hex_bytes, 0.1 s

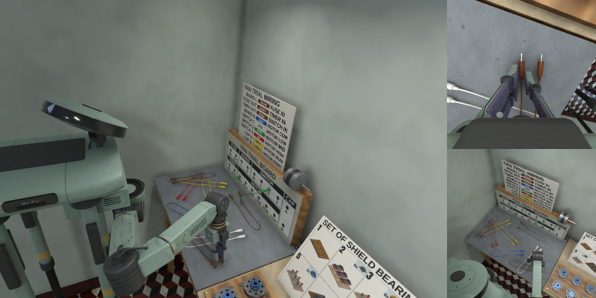R 35 846 711, 8 99 -10, -75 0 -66, 11. Base. Camera 867, 3 46 89, 100 -7 0

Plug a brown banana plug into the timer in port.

7F27F773781280D7A2FFF800800800
